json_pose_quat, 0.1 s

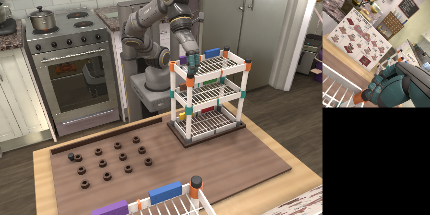R 544 -105 306, 3 0 -100, 98 -21 3, 3, tips 13 33 103, 20 49 105, 5 49 104. Base. Camera 1145 -474 663, -75 33 -57, 43 90 -3
{"arm": {"position": [0.544, -0.105, 0.306], "rotation": [0.009, 0.778, 0.628, 0.012], "gripper": 0.003, "thumb": [0.013, 0.033, 0.103], "index": [0.020, 0.049, 0.105], "middle": [0.005, 0.049, 0.104]}, "base": [0.000, 0.000, 0.000]}

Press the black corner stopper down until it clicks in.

{"arm": {"position": [0.545, -0.104, 0.315], "gripper": 0.041, "thumb": [0.013, 0.011, 0.104], "index": [0.020, 0.066, 0.105], "middle": [0.005, 0.067, 0.104]}}
